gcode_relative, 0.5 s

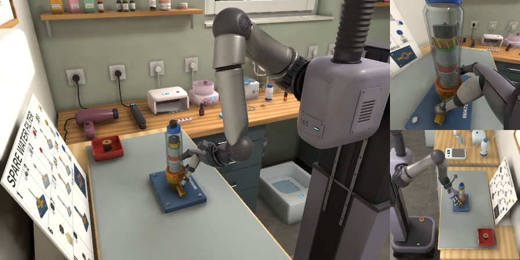R 456 -126 68, 73 -6 -68, -8 -100 0, 81, tips 12 -10 103, 20 89 104, 5 90 105, -8 34 55. Base. Camera 652 501 533, -33 -83 -45, -93 37 -1

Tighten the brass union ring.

G91 G1 X5.1 Y-4.5 Z2.4 A-0.2 B-0.5 C37.0 S80.6
